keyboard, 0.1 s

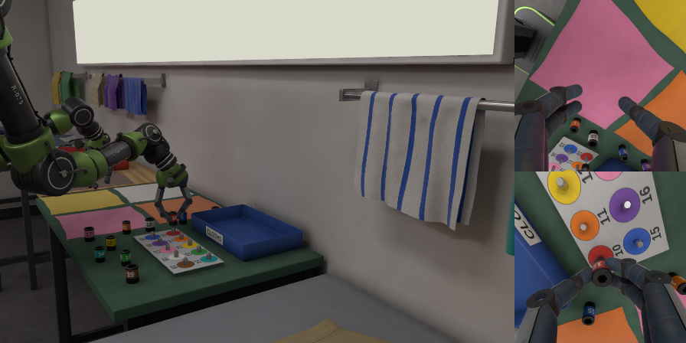R -242 419 1333, 0 100 0, -98 0 -22, 12, tips 0 -15 144, 12 14 146, -12 14 146. L -497 353 1474, 0 100 0, 43 0 90, 45, tips 0 32 145, 12 -30 147, -12 -30 147. Base. Camera 487, 0 21 98, 100 0 0

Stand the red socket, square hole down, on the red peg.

R> f2 x12
